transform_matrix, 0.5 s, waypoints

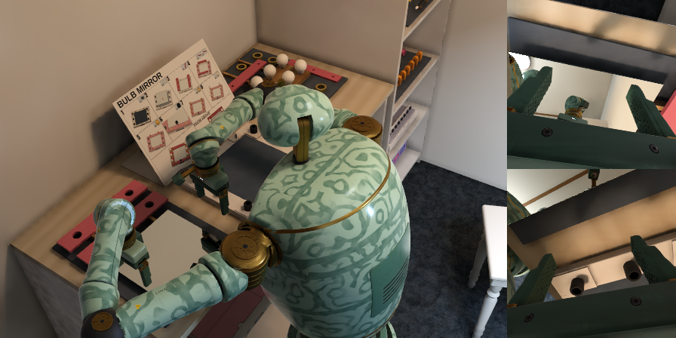R 421 30 868, -2 -1 -100, 99 -12 -2, 90. L 422 331 872, 0 -1 -100, 100 2 0, 90. Base. Camera -413 806 2029, 48 -55 -68, -78 -62 -5
right matrix: 0.124 0.992 -0.020 0.421 0.992 -0.124 -0.011 0.030 -0.014 -0.019 -1.000 0.868; gripper: 0.090
left matrix: -0.018 1.000 0.005 0.422 1.000 0.018 -0.012 0.331 -0.012 0.004 -1.000 0.872; gripper: 0.090
base: 0.000 0.000 0.000

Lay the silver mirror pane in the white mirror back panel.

right matrix: -0.010 1.000 -0.017 0.425 1.000 0.010 -0.001 0.069 -0.001 -0.017 -1.000 0.864; gripper: 0.091
left matrix: -0.021 1.000 0.002 0.423 1.000 0.021 0.003 0.344 0.003 0.002 -1.000 0.866
base: 0.000 0.000 -0.001
